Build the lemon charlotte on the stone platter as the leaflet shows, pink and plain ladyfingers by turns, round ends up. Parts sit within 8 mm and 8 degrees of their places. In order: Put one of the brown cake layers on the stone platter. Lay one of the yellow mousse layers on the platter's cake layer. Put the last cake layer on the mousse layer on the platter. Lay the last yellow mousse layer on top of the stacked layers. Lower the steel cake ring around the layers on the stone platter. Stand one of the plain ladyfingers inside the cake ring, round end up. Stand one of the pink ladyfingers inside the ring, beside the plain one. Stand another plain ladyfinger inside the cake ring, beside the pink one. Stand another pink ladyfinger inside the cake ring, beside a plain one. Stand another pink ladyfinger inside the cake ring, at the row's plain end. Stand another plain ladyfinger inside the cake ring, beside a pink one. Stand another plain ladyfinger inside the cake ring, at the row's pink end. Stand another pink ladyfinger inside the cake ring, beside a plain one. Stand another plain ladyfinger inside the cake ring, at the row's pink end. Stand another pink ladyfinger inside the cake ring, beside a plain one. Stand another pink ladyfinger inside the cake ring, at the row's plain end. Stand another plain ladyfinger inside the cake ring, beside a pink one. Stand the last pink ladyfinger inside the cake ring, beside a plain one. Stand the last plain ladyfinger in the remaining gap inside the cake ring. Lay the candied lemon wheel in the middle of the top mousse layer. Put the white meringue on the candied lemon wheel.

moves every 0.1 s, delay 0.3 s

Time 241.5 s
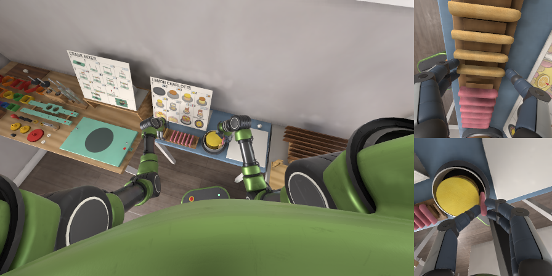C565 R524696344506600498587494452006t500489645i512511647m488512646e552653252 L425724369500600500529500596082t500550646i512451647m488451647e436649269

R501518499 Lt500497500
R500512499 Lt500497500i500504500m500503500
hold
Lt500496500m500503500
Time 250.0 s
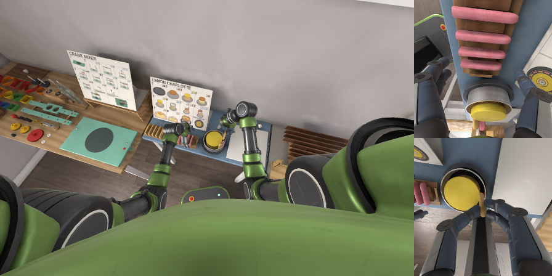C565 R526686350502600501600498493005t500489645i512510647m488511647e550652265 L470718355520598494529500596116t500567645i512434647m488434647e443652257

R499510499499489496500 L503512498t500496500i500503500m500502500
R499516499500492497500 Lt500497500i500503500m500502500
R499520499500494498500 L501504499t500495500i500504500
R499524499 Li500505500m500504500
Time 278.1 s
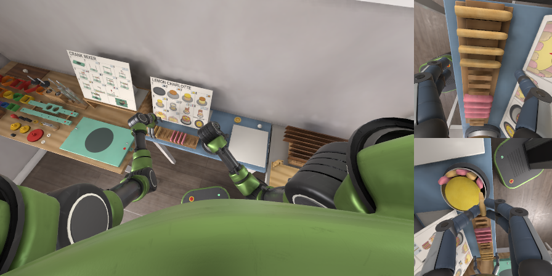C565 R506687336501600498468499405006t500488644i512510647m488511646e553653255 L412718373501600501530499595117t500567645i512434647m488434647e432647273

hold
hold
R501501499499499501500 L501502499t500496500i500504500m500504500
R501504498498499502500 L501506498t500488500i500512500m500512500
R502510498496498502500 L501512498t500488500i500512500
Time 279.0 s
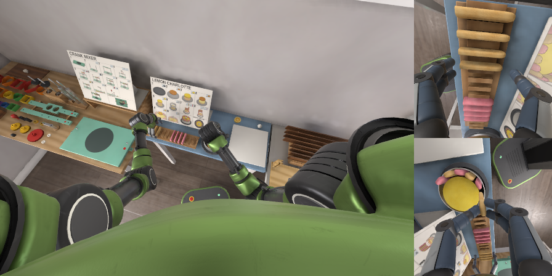C565 R506688336499600496469496405006t500488644i512510647m488511646e553653255 L412719373500600500530500595098t500558646i512443647m488443647e431647275

R501526500 L500503499500500500500t500495500i500505500m500504500
R501528499t500511496i500489495 Lt500496500i500505500m500505500
R501529499 Lt500499500i500501500m500501500
R501528498 Lt500496500i500503500m500503500
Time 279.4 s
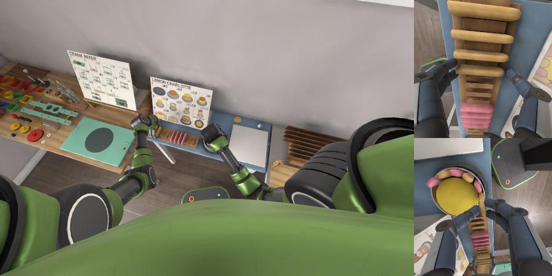C565 R507694336498600493471492405006t500488644i512510647m488511646e553653254 L412724373500600500530500595087t500552646i512448647m488447647e431646276

R500524498
R500518499 Lm500503500
R500512499 Li500503500m500504500
Lt500497500
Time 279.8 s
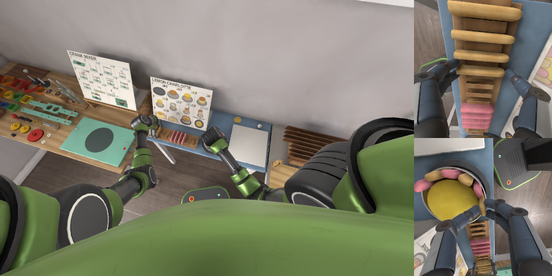C565 R507704336498600493471492404006t500488645i512510647m488511646e554653253 L411724373500600500530500595081t500549646i512452647m488450647e431646276

hold
Lt500496500
hold
hold
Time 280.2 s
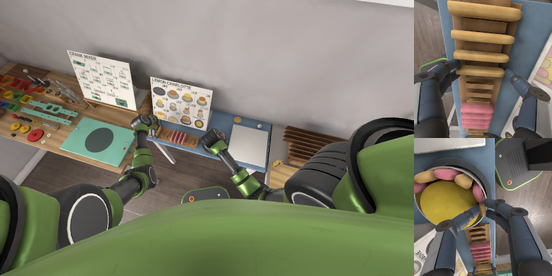C565 R507708336498600493471492404006t500488645i512510647m488511646e554653253 L411724373500600500530500595079t500548645i512453647m488451647e431646276

Rt500506498i500495498m500495498 L501495499
R500498499t500501500i500499500m500499500 L502490498501500500500
Rt500499500i500502500m500502500 L508481495506503498500
R500497499t500497500i500503500m500503500 L517473490512507495500
R500492499t500496499i500504499m500504499 L531467482523514490500
R499485500501498500500t500492500i500510500m500509500 L545463475533520485500
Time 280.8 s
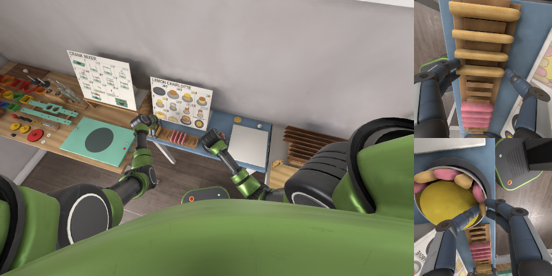C565 R507708336497600493471493404008t500487645i512511647m488511647e554653253 L412723373500600500530500595079t500548645i512453647m488451647e431646276

R492472505501493500500t500491500i500511500m500510500 L555461470540524479500
R482460512502486500500 L560460468544527475500
R469450523503476499500 L561459469544527471500t500497500
R458445531504467499500m500502500 L561459471543527467500
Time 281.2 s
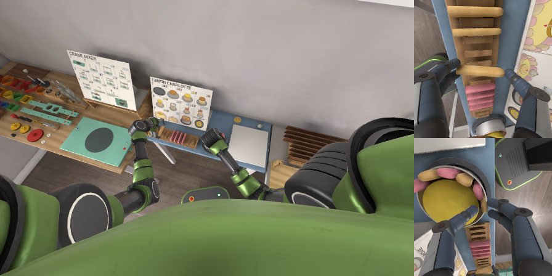C565 R507705336498600493472493404020t500481645i512517647m488517646e554653253 L421714368512597522542475587079t500548645i512453647m488451647e435650262

R452443536504462499500 L561459472541527463500
R451444537504460500500 L561460473538527460500
R457451531504466501500 L560460473535526458500
R467462523503473501500 L559462475531525458500
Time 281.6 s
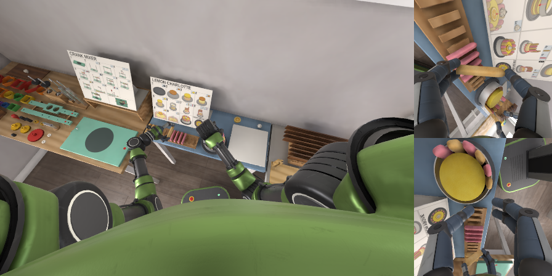C565 R497691344500600496497496400031t500476645i512524647m488523647e549653260 L441702360549571551548429552079t500548645i512453647m488451647e440653247

R480476514502483501500 L558469482524521463500
L556476492517517471500
L551485502
L545492509505506491500
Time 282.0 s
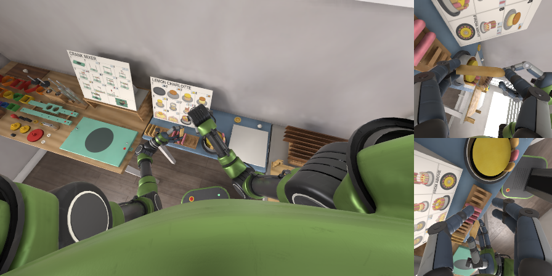C565 R485677353501600499532499405031t500475645i512524647m488524647e540651271 L461689352584523549520403512079t500548645i512453647m488451647e439653250

L535497510
L526499508
L515499505
L508499502
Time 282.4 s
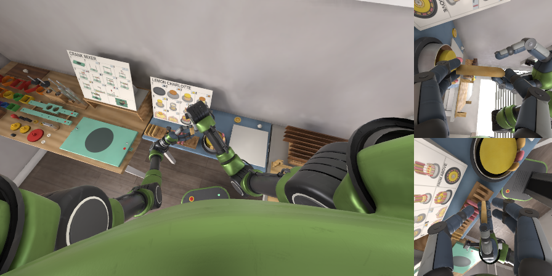C565 R483675354500600500537500407031t500475645i512524647m488524647e538650274 L476684352592501540501400500079t500548645i512453647m488451647e438651259

hold
hold
hold
hold
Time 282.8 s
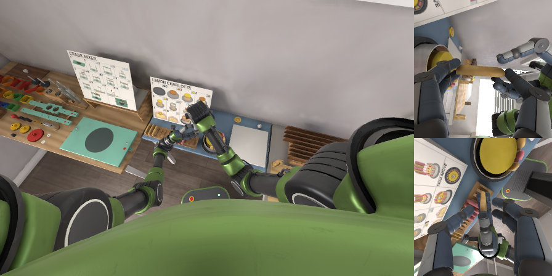C565 R483675354500600500536500407031t500475645i512524647m488524647e538650274 L481684354592500539500400500079t500548645i512453647m488451647e439651262

hold
R501499499500498500500t500504501i500495500m500495500
R501499499500495500500
Rt500504500i500495500m500495500
R501500499t500506500i500495500m500495500
Rt500506500i500495500m500495500
Rt500505500i500495500m500495500
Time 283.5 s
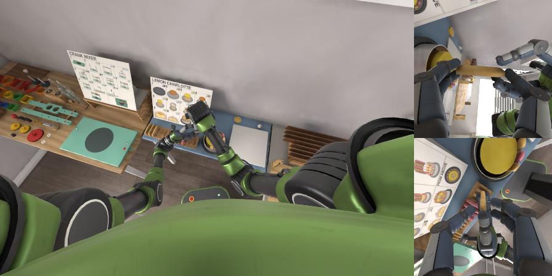C565 R483675354500600500538500407026t500478646i512521647m488521647e538650274 L481684354592500539500400500079t500548645i512453647m488451647e439651262

Rt500506500i500494500m500495500
Rt500506500i500494500m500495500
Rt500505500i500494500m500495500
Rt500502499i500499499m500499499
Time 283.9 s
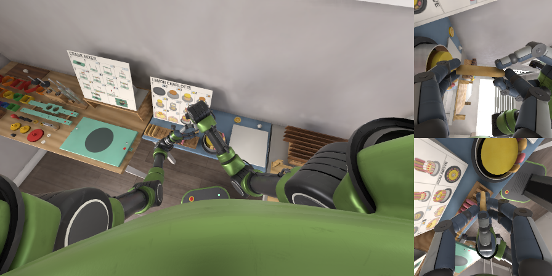C565 R483675354500600500540500409013t500485646i512515647m488515647e538650274 L481684354592500539500400500079t500548645i512453647m488451647e439651262

Rt500506497i500495498m500496498
Rt500511494i500492496m500492496 Lt500498500
Rt500513494i500489496m500490496
hold
Ri500490496 Lt500497500
hold
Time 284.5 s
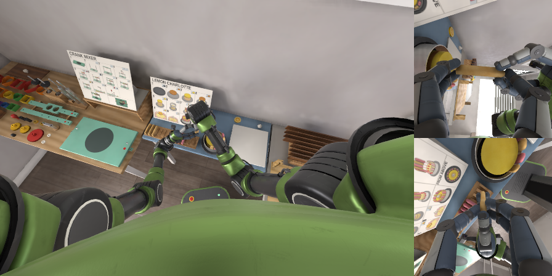C565 R483675354500600500540500409007t500488646i512512647m488512647e538650274 L481684354592500539500400500079t500548645i512453647m488451647e439651262

Lt500498500i500501500m500502500
L500500499t500499500m500501500
L498500498t500501500i500499500m500499500
R501499499 L493500496t500502500i500497500m500498500
R503499499 L487501494498498503500t500503500i500496500m500496500
R507499501500502500500 L481507493494493510500t500504500i500495500m500495500
R514501503500506500500 L477515494489487520500t500512500i500488500m500488500
R526503506500517500500 L478523498481481531500t500516500i500484500m500485500
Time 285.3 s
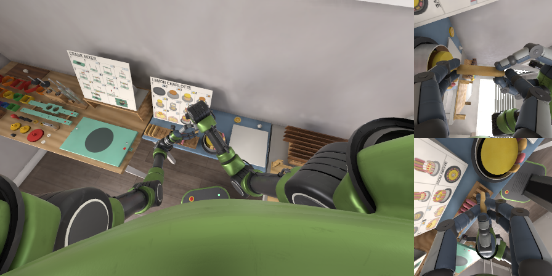C565 R483675354500600500540500409006t500489645i512511647m488512646e538650274 L481684353592500539500400500081t500549645i512452647m488450647e439651262

R539506508501529501500 L480529502475476538500i500487500m500489500
R550509511501542501500 L481533505469472541500
R557511512501551500500 L481534506466471541500
R559513513500554500500 L481531507467472536500
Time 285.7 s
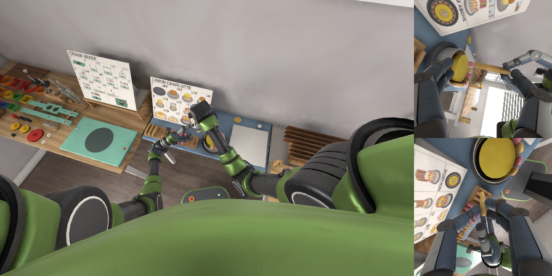C565 R488676356500600499532499405006t500489645i512511647m488512646e540651273 L474690352584525549521403514109t500563646i512438647m488437647e440653250

R558513512500554500500 L482527508469474531500
R554514512501551500500 L484523509471476526500
R550516510501548499500 L486522509471478523500
R540516508501538499500 L487523510469478521500
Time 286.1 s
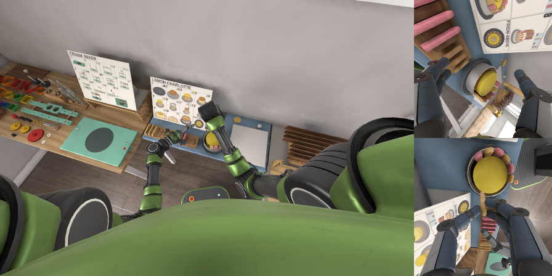C565 R504679360499600500481499402006t500489645i512511647m488512646e542651272 L468702355549572549548431554116t500567645i512434647m488434647e442652235

R527515505500526499500 L486526510466477520500
R515511502500514499500 L486524510467478517500
R507507500 L486520509471480514500
L489513506479485510500
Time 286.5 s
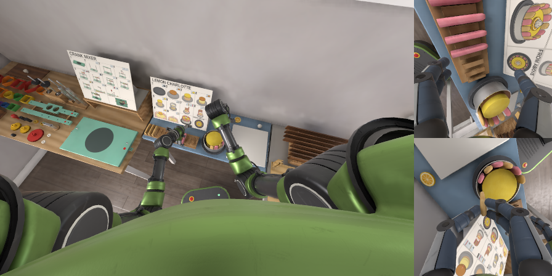C565 R518683362499600501441500419006t500489645i512511647m488512646e544651272 L464710356522592533547460579116t500567645i512434647m488434647e441653238

hold
L497503499
hold
R500499499
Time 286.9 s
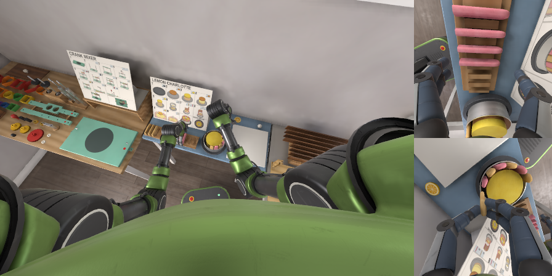C565 R522686363499600501432500427006t500489645i512511647m488512646e544651272 L459717359502600503531497595116t500567645i512434647m488434647e442652253

hold
hold
hold
R501501499499499501500 L500502500t500498500i500501500m500501500
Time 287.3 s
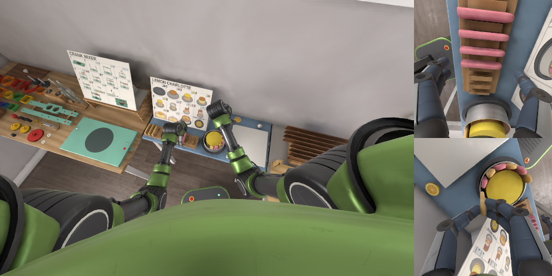C565 R522686363500600501432500427006t500489645i512511647m488512646e544651273 L458718359500600500529500596116t500567645i512434647m488434647e443652256

R501504499499498502500 L500506499t500489500i500509500m500510500
R502510499498496502500 L500512499t500488500i500511500m500512500
R502515500498496502500 L500516499t500488500i500511500m500511500
R501520500498497502500 L500516499t500489500i500511500m500511500
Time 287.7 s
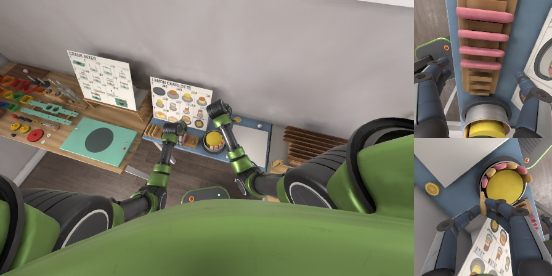C565 R522687363499600500432500427006t500489645i512511647m488512646e544651273 L458718359500600500529500596114t500566645i512434647m488435647e443652256

R500523499 L500513500t500495500i500509500m500505500
R499525498 Lt500495500i500504500m500505500
R499526498 Lt500499500i500499500m500501500
R500528498500499500500 L501501499t500496500i500501500m500503500
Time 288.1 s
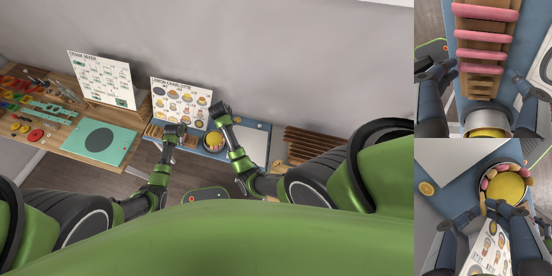C565 R522691363497600498435496424006t500489645i512511647m488512646e544651272 L458723359500600500529500596085t500551645i512448647m488449647e443652257

R500529499
R501528499 Lt500496500
R501525499t500511495i500489495m500490496 L500500499i500503500m500503500
R501518499 Lt500496500
